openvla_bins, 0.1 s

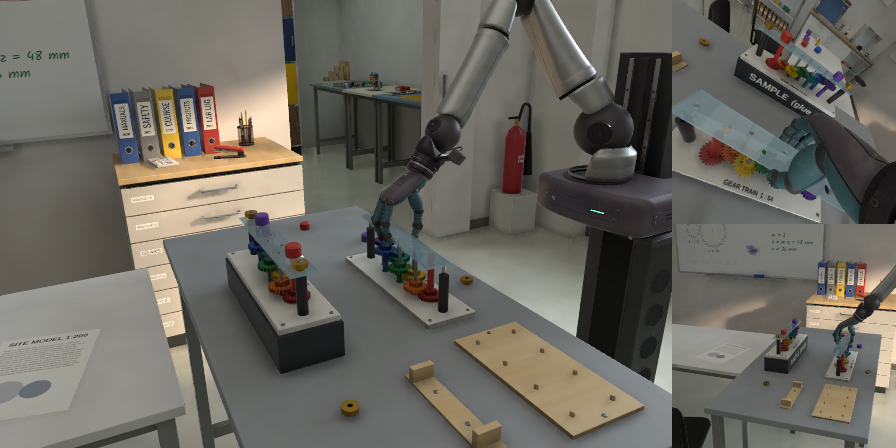R 142 24 1141, 7 97 25, -94 15 -31, 45, tips 16 16 124, 21 77 125, 4 77 125, -12 77 122, -27 73 109. Base. Camera 532, -4 -94 -34

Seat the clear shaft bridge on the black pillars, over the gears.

129 127 127 128 126 127 82 128 128 128 128 128 128 128 128 128 128 128 128 128 128 128 128 128 128
